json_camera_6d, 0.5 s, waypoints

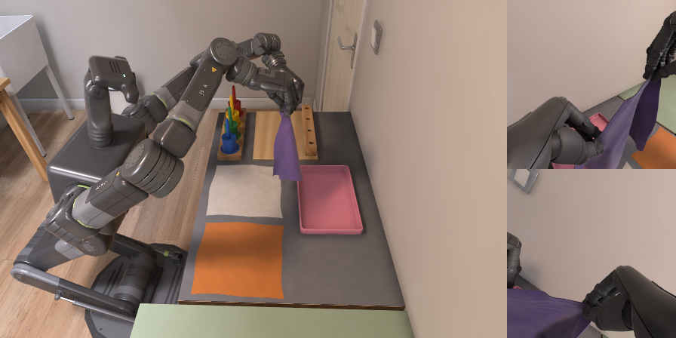R 88 -160 929, 36 70 62, 93 -26 -25, 0, tips 16 45 124, 22 53 127, 5 50 126, -12 46 122, -28 49 109. L 101 -186 1083, -16 99 5, -92 -17 36, 0, tips 17 -38 126, 25 -51 126, 6 -49 125, -10 -40 64, -21 -39 58. Base. Camera 891, -4 -74 -67
{"right": {"position": [0.088, -0.160, 0.929], "rotation": [0.008, -0.667, 0.745, 0.933, -0.263, -0.245], "gripper": 0.000, "thumb": [0.016, 0.045, 0.124], "index": [0.022, 0.053, 0.127], "middle": [0.005, 0.050, 0.126], "ring": [-0.012, 0.046, 0.122], "little": [-0.028, 0.049, 0.109]}, "left": {"position": [0.101, -0.186, 1.083], "rotation": [-0.366, -0.011, -0.931, -0.917, -0.166, 0.362], "gripper": 0.000, "thumb": [0.017, -0.038, 0.126], "index": [0.025, -0.051, 0.126], "middle": [0.006, -0.049, 0.125], "ring": [-0.010, -0.040, 0.064], "little": [-0.021, -0.039, 0.058]}, "base": [0.000, 0.000, 0.000]}

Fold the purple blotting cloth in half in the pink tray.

{"right": {"position": [0.088, -0.165, 0.922], "rotation": [0.049, -0.629, 0.776, 0.931, -0.251, -0.263], "gripper": 0.000, "thumb": [0.019, 0.077, 0.107], "index": [0.019, 0.032, 0.117], "middle": [0.005, 0.038, 0.120], "ring": [-0.012, 0.046, 0.122], "little": [-0.028, 0.049, 0.109]}, "left": {"position": [0.097, -0.177, 1.067], "rotation": [-0.332, -0.088, -0.939, -0.922, -0.180, 0.343], "gripper": 0.000, "thumb": [0.019, -0.076, 0.107], "index": [0.018, -0.032, 0.117], "middle": [0.004, -0.033, 0.116], "ring": [-0.010, -0.040, 0.059], "little": [-0.021, -0.040, 0.054]}, "base": [0.000, 0.000, 0.000]}
